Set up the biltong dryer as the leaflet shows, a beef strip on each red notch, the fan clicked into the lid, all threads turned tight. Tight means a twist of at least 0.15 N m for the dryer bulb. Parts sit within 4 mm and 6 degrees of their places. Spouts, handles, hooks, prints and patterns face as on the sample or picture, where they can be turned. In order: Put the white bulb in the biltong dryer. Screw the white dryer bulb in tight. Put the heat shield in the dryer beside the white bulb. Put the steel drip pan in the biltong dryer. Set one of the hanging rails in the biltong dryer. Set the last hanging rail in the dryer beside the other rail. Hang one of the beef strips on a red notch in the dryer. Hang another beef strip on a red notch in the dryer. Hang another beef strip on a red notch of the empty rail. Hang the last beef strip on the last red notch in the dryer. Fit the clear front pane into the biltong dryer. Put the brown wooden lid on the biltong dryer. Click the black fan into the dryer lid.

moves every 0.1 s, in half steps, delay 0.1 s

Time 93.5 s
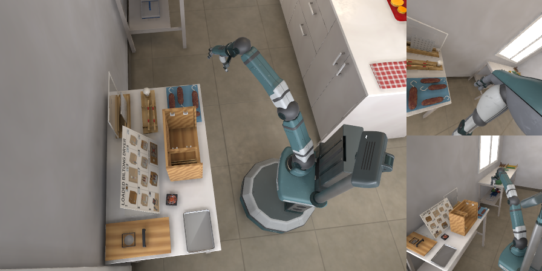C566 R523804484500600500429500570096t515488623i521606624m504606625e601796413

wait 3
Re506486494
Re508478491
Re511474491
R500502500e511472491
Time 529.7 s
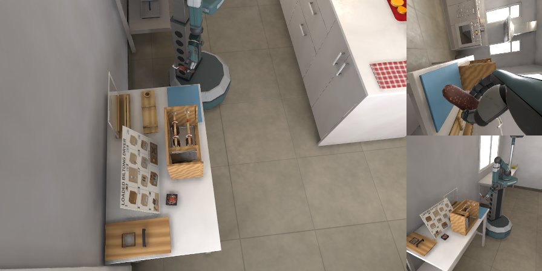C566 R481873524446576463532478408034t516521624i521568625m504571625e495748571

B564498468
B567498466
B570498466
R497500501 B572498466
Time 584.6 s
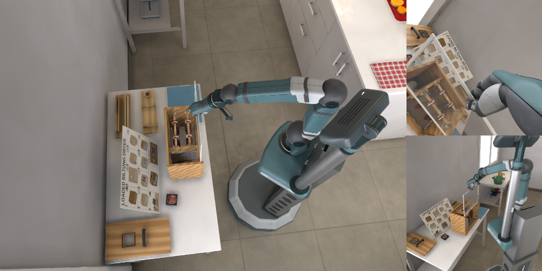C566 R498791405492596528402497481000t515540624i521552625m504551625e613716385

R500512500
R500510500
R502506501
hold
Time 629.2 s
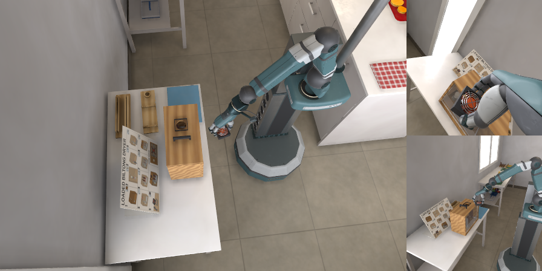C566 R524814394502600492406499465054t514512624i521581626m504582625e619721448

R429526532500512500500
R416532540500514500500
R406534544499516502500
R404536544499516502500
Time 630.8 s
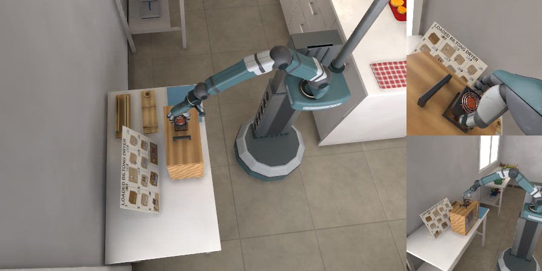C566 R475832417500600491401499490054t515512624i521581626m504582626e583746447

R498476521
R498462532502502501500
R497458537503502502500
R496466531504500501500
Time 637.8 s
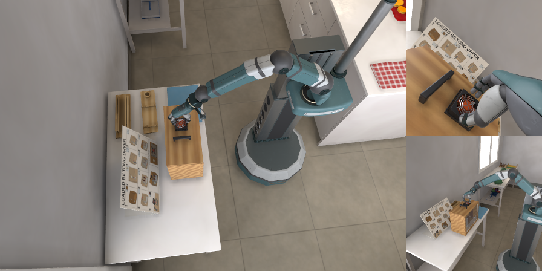C566 R476836417499600493400499490043t515517625i521576626m504575626e583746441

Rt500503500
Rt499500500m500499500
Rt500505499i500496499m500497499
Rt500503500i500499500m500499500
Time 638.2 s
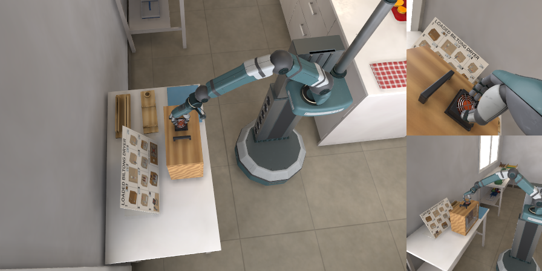C566 R476836417499600493400499490034t515521625i521570626m504571626e583746441

Rm500499500
Ri500502500
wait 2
R500506500
R500512500
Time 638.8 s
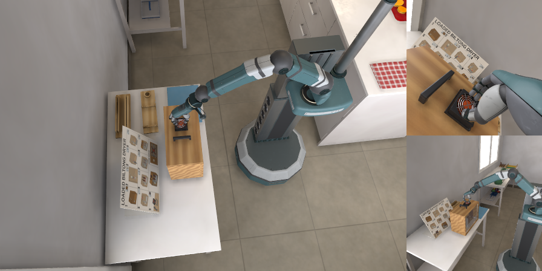C566 R476836417499600493400499490032t515523625i521570625m504570626e583746441

hold
Rm500501500
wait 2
R500512500
R500516500m500501500
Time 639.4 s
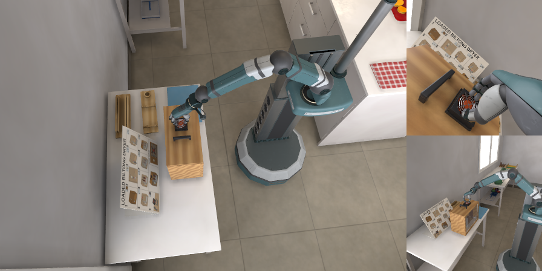C566 R476837417499600493401498490032t515523625i521570625m504569625e582747441

R501522498t499500499
R501528498
R501532498m499502501
R501536498
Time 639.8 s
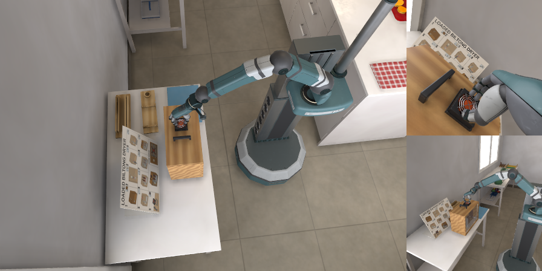C566 R476837417499600493401498490032t515523624i521570625m504570624e582747441

Rt500507499i499495499m500499500
Rt501514498i499491498m500496500
Rt502519496i499488497m500494499
Ri500492498
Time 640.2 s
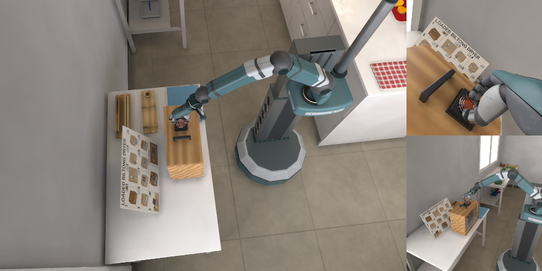C566 R476837417499600493401498490028t515524623i521564624m504570624e582747441

Rt501516497
R494526498t501511499i500502501m500499501
R491516499t501507500i500505502m500501501
R491510499t500504500i500506502m500503501
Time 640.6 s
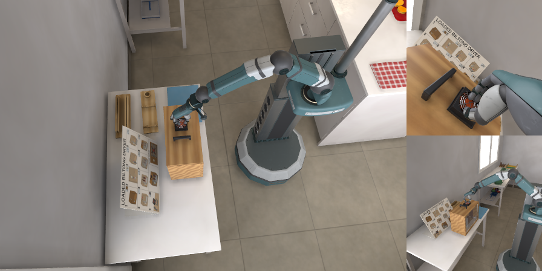C566 R477838417500600494400500490020t515527623i521560623m504565624e582747441

R493504500t500502500i500505501
R497504501t500501500i500504501m500503501
Rt500499500i500503500m500503501
Rt500498500i500503500
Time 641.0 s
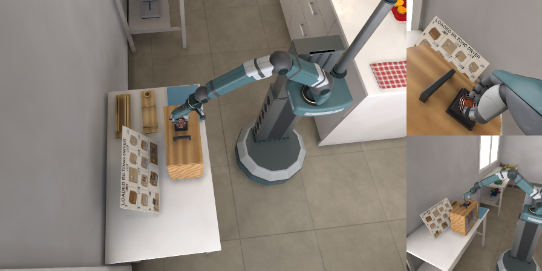C566 R476837416500600494400499490023t515528623i521566625m504567624e582747441

hold
R500502500t500498501
R500488500t500495501i500503501m500505501
R502470501t500491501i501508501m500509501
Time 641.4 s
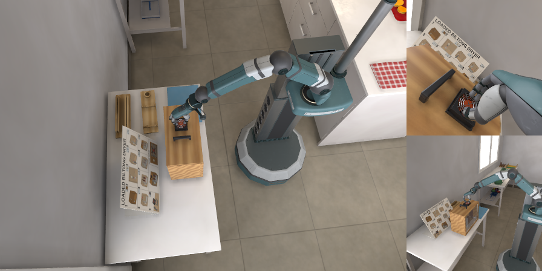C566 R476837417500600493400499490028t515526624i521569625m504569625e583747441

R512450503t500489501i501510501m500510501
R524436507t500491500i500508500
R533430508m500504500
R539430509
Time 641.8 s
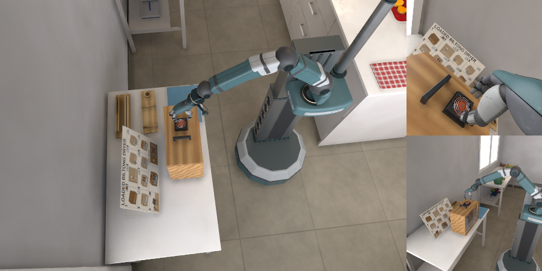C566 R479826417499600493400498490047t515516625i521578626m504578626e587742442

R539434509i500501500
R532442509
R524458507
R515474503
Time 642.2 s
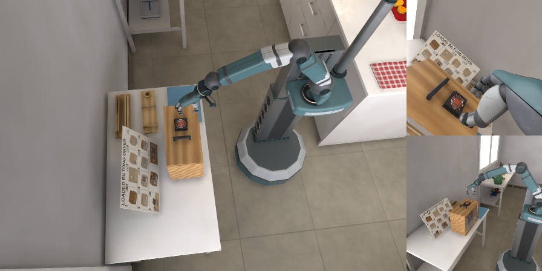C566 R487813419499600494400498490050t515515624i521579625m504579625e597733444

R506488502
hold
hold
hold
R517502499
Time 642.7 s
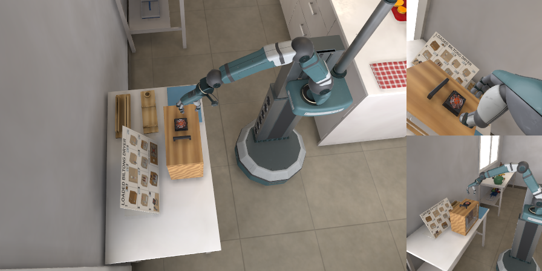C566 R488810420499600494400499490050t515515624i521579625m504579625e599731444

R539504499500498500500
R567504501
R585506498500496500500
R595512498500494500500
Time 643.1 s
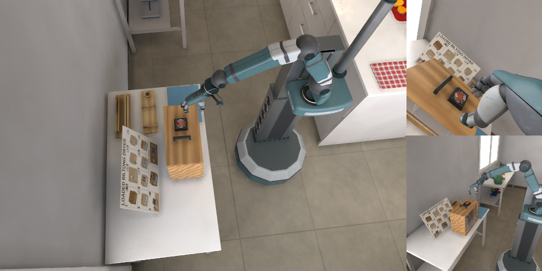C566 R498811420499600494401498489050t515515624i521579625m504579625e609725446

R598520497500494500500
R594532495500494500500
R588542493500494500500
R580556491501494498500
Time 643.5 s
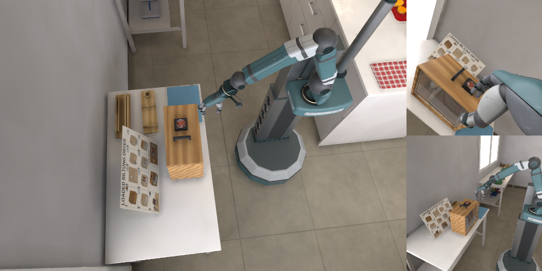C566 R516815419498600494401497486050t515515624i521579625m504579625e620720447

R570566489500494500500
R557576487500494500500
R545584486500494500500
R536588485500494500500
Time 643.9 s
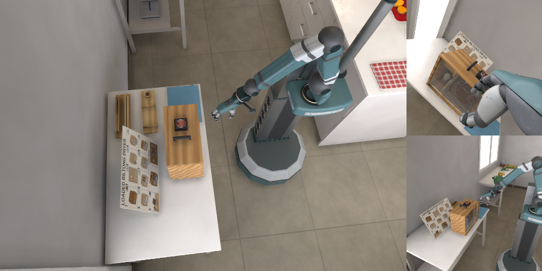C566 R531829418498600494402497481050t515515624i521579625m504579625e624719447

R527588484499496502500
R523584487499496502500
R520576487499496502500
R515556491
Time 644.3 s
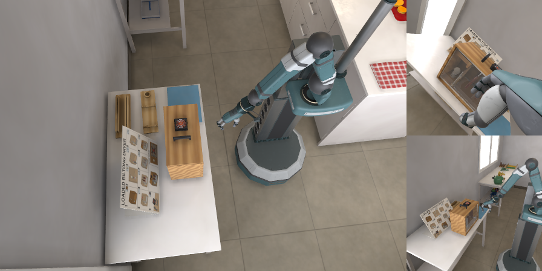C566 R538850415497600494403496477050t515515624i521579625m504579625e610725441

R509534494499498502500
R505516496
hold
R500500500
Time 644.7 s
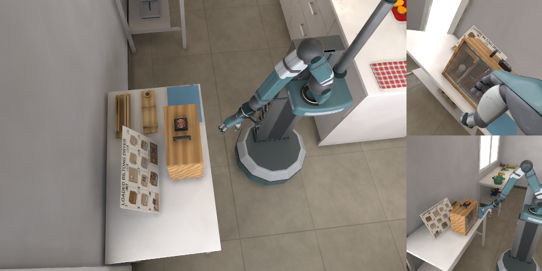C566 R540856413496600493403495476050t515515624i521579625m504579625e607727440

hold
hold
hold
hold
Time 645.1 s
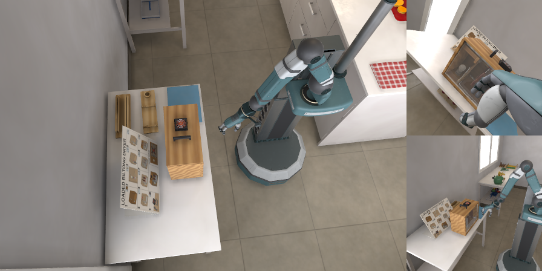C566 R540856413496600493403495476050t515515624i521579625m504579625e607727440

hold
hold
hold
hold
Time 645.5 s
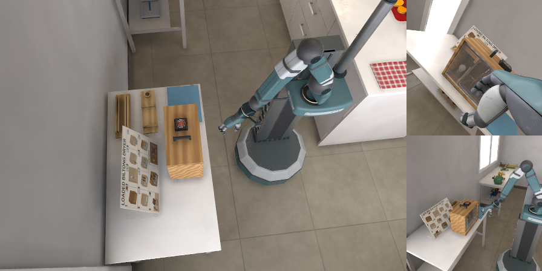C566 R540856413496600493403495476050t515515624i521579625m504579625e607727440

done
